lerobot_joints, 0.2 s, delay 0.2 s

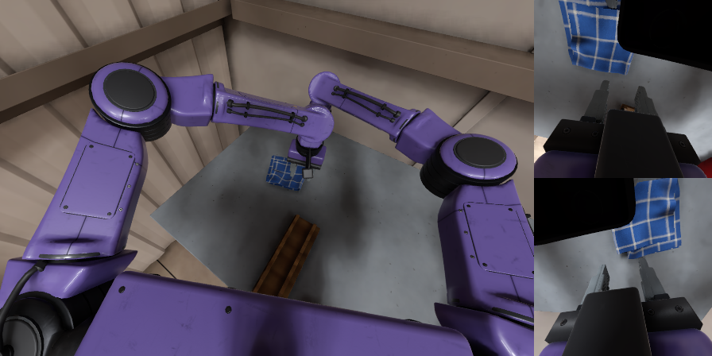R joints 99 12 74 59 -39 -103 -94, 598 -66 104, -8 2 -100, 17 98 0, 50. L joints 115 4 61 85 -40 -79 82, 484 -45 104, 3 -1 -100, -17 -98 0, 44. Torso joints 747. Base. Head 9 56. Camera 120 10 600, 55 8 -83, 15 -99 0
{"right_j1.pos": 98.6, "right_j2.pos": 12.4, "right_j3.pos": 74.3, "right_j4.pos": 58.9, "right_j5.pos": -39.3, "right_j6.pos": -103.2, "right_j7.pos": -93.7, "right_grip.pos": 53, "left_j1.pos": 115.3, "left_j2.pos": 4.3, "left_j3.pos": 61.3, "left_j4.pos": 85.5, "left_j5.pos": -39.7, "left_j6.pos": -79.5, "left_j7.pos": 82.1, "left_grip.pos": 47, "t1.pos": 746.6, "forward.pos": 0.0, "left.pos": 0.0, "turn_left.pos": 0.0, "pan.pos": 8.7, "tilt.pos": 56.1}

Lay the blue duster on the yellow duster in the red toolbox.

{"right_j1.pos": 93.9, "right_j2.pos": 12.1, "right_j3.pos": 74.5, "right_j4.pos": 59.0, "right_j5.pos": -44.6, "right_j6.pos": -98.9, "right_j7.pos": -96.5, "right_grip.pos": 53, "left_j1.pos": 111.0, "left_j2.pos": 3.3, "left_j3.pos": 59.0, "left_j4.pos": 85.4, "left_j5.pos": -44.9, "left_j6.pos": -74.9, "left_j7.pos": 83.7, "left_grip.pos": 47, "t1.pos": 747.2, "forward.pos": 0.2, "left.pos": 0.0, "turn_left.pos": 0.0, "pan.pos": 8.7, "tilt.pos": 55.9}
